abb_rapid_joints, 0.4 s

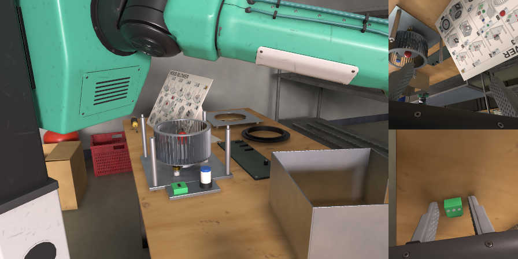R joints 57 71 -95 37 -49 71 54, 444 -787 16, 6 30 -95, -98 20 0, 42. L joints 71 68 -54 101 113 -83 -60, 575 335 384, 14 -59 -79, 99 1 16, 110. Torso joints 711. Base. Camera -330 -603 439, 78 55 -30, 57 -82 -3
T_ROB_R: MoveAbsJ [57.0,71.3,-94.5,36.7,-49.0,70.7,53.9], vmax, fine, tool0;
T_ROB_R: g_MoveTo 42.5;
T_ROB_L: MoveAbsJ [71.1,68.2,-53.8,100.8,112.9,-82.6,-59.7], vmax, fine, tool0;
T_ROB_L: g_MoveTo 110.0;
Set_torso [711.0];
Set_base [0.0,0.0,0.0];

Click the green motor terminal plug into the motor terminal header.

T_ROB_R: MoveAbsJ [57.0,71.2,-94.5,36.5,-49.0,70.8,53.9], vmax, fine, tool0;
T_ROB_R: g_MoveTo 2.5;
